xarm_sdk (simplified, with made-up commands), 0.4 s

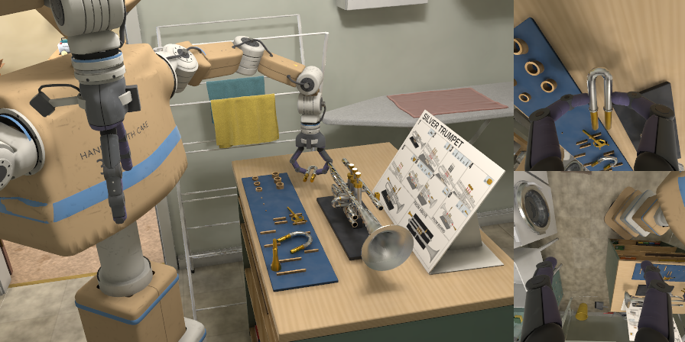R 297 -258 480, 0 0 -100, -57 82 0, 126, tips 0 -74 146, 0 74 147. L 253 623 63, 0 -2 -100, 98 18 0, 28, tips 0 24 130, 0 -20 131. Base. Camera 728 -716 784, -40 80 -44, 91 42 -6
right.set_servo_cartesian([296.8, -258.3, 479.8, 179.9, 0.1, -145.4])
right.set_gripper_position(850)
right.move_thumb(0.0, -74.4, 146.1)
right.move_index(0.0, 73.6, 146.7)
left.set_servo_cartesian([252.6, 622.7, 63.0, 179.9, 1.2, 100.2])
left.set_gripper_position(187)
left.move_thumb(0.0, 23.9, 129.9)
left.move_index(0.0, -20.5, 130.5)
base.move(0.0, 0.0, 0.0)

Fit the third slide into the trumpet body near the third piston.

right.set_servo_cartesian([296.7, -258.2, 479.8, 179.8, 0.1, -145.4])
left.set_servo_cartesian([247.3, 626.1, 105.6, 180.8, 2.6, 80.2])
left.set_gripper_position(87)
left.move_thumb(0.0, 18.2, 127.6)
left.move_index(0.0, -11.6, 127.1)
